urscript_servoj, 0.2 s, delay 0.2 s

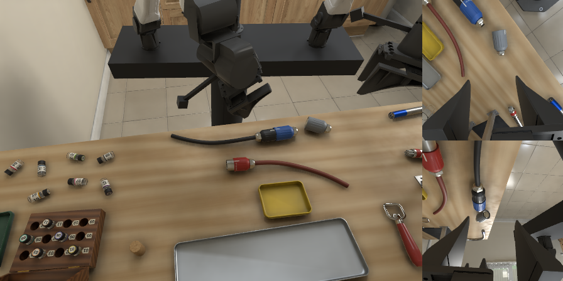R joints 30 36 72 60 54 -64, 417 -12 916, -17 59 -79, -98 -17 8, 70. L joints -6 14 91 67 80 56, 408 271 972, 14 -16 -98, -87 45 -20, 70. Camera 833 -88 1344, -58 0 -82, 1 100 -1
servoj([0.5277, 0.6367, 1.2611, 1.0550, 0.9353, -1.1209]) # right
rq_move(17) # right
servoj([-0.1074, 0.2484, 1.5923, 1.1720, 1.3948, 0.9850]) # left
rq_move(18) # left

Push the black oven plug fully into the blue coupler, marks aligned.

halt
